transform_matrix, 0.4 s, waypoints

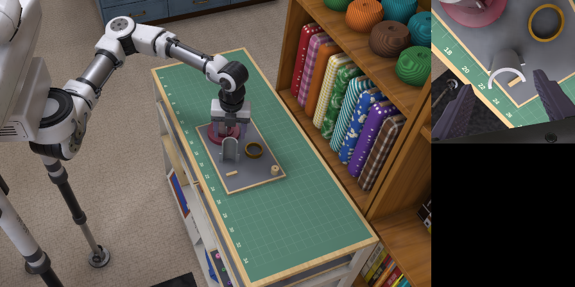R 692 116 139, -1 0 -100, 99 -13 -1, 68. Camera 588 -737 1093, 5 65 -76, 100 -6 1
matrix: 0.127 0.992 -0.006 0.692 0.992 -0.127 0.004 0.116 0.003 -0.007 -1.000 0.139; gripper: 0.068

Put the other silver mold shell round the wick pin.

matrix: 0.120 0.993 -0.007 0.694 0.993 -0.120 -0.005 0.116 -0.006 -0.006 -1.000 0.093; gripper: 0.063
